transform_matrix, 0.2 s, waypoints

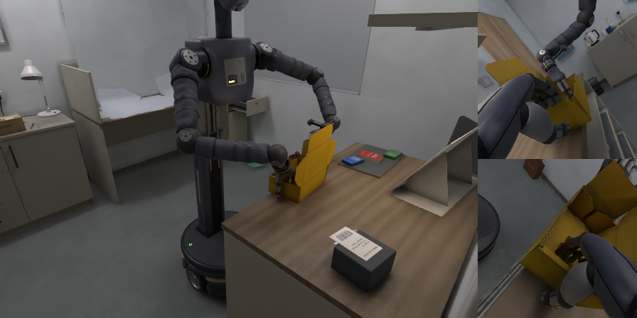R 489 -103 838, 2 -2 -100, -19 98 -2, 69, tips 15 5 124, 21 89 125, 4 89 125, -13 90 122, -27 90 109. L 432 150 908, 8 -63 -77, -9 77 -63, 35, tips 15 -23 124, 21 -73 125, 4 -73 125, -12 -76 122, -28 -78 109. Base. Camera 1060 -906 1442, -65 63 -43, 70 71 -1
right matrix: -0.981 -0.190 0.024 0.489 -0.191 0.981 -0.018 -0.103 -0.020 -0.023 -1.000 0.838; gripper: 0.069; thumb: 0.015 0.005 0.124; index: 0.021 0.089 0.125; middle: 0.004 0.089 0.125; ring: -0.013 0.090 0.122; little: -0.027 0.090 0.109
left matrix: -0.993 -0.095 0.076 0.432 -0.121 0.767 -0.630 0.150 0.002 -0.635 -0.773 0.908; gripper: 0.035; thumb: 0.015 -0.023 0.124; index: 0.021 -0.073 0.125; middle: 0.004 -0.073 0.125; ring: -0.012 -0.076 0.122; little: -0.028 -0.078 0.109
base: 0.000 0.000 0.000

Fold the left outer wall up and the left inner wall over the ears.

right matrix: -0.982 -0.190 0.016 0.488 -0.190 0.979 -0.066 -0.108 -0.003 -0.068 -0.998 0.822; gripper: 0.071; index: 0.020 0.086 0.126; middle: 0.004 0.095 0.127; little: -0.028 0.092 0.109
left matrix: -1.000 -0.002 -0.004 0.441 0.000 0.850 -0.527 0.111 0.004 -0.527 -0.850 0.917; gripper: 0.041; thumb: 0.015 -0.018 0.124; index: 0.021 -0.075 0.125; middle: 0.004 -0.076 0.126
